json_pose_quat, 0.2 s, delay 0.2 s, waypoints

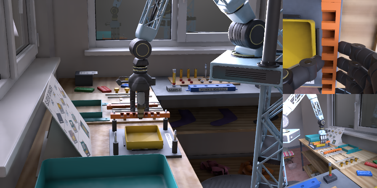R 431 392 94, -1 2 -100, 46 -89 -2, 19, tips 0 -22 175, 30 20 178, 0 21 178, -30 21 178. Base. Camera -197 1828 627, 38 -88 -28, -92 -40 0
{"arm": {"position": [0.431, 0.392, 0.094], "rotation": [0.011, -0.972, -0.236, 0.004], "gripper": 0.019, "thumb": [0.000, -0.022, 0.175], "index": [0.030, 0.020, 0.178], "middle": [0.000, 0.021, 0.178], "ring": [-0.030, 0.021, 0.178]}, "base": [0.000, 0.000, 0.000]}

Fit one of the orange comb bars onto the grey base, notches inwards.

{"arm": {"position": [0.431, 0.392, 0.084], "rotation": [0.008, -0.971, -0.237, 0.004], "gripper": 0.005, "thumb": [0.000, -0.010, 0.170], "index": [0.030, 0.013, 0.176], "middle": [0.000, 0.016, 0.176], "ring": [-0.030, 0.015, 0.176]}, "base": [0.000, 0.000, 0.001]}
